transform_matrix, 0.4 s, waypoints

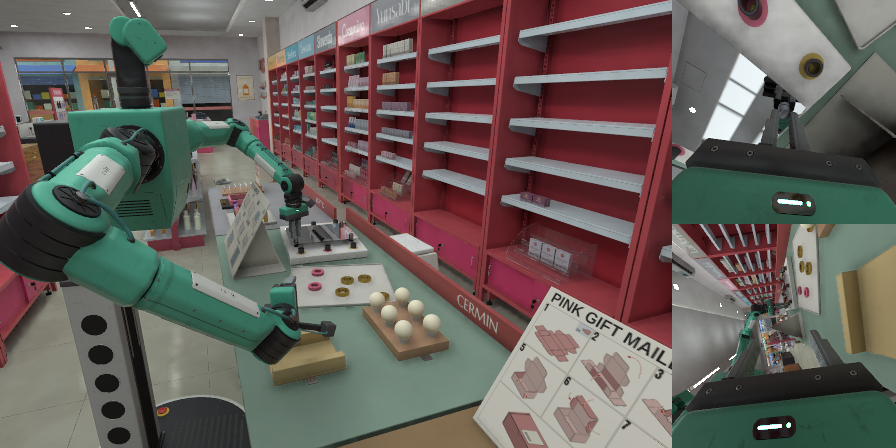R 413 -350 183, 22 96 -16, 0 -16 -99, 74. L 476 366 85, 1 1 -100, -84 -54 -2, 15. Base. Camera 371 -1176 618, 16 94 -30, 98 -18 -2
right matrix: 0.976 0.005 0.216 0.413 -0.212 -0.164 0.963 -0.350 0.040 -0.986 -0.159 0.183; gripper: 0.074
left matrix: 0.538 -0.843 0.011 0.476 -0.843 -0.538 0.015 0.366 -0.007 -0.017 -1.000 0.085; gripper: 0.015
base: 0.000 0.000 0.000

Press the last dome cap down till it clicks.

right matrix: 0.976 0.005 0.216 0.412 -0.212 -0.165 0.963 -0.350 0.040 -0.986 -0.160 0.183
left matrix: 0.538 -0.843 0.012 0.476 -0.843 -0.538 0.016 0.366 -0.007 -0.018 -1.000 0.084; gripper: 0.000
